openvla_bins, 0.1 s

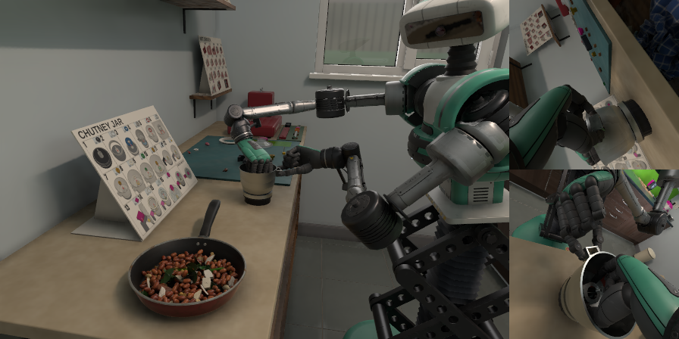R 11 41 1089, -7 96 27, 78 22 -58, 25, tips 16 19 124, 16 74 125, 7 44 66, -10 41 59, -21 40 54. L 79 8 1092, -93 34 -14, 26 31 -91, 12, tips 14 -28 124, 15 -65 125, 7 -45 63, -10 -43 56, -22 -41 51. Base. Camera 1244, 3 -95 -32

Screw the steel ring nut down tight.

128 128 128 128 128 128 61 128 130 128 128 126 128 128 128 131 128 128 131 128 128 130 128 128 128 128 128 128 0 128 128 128 128 128 128 128 128 128 128 128 128 128 128 128 128 128 128
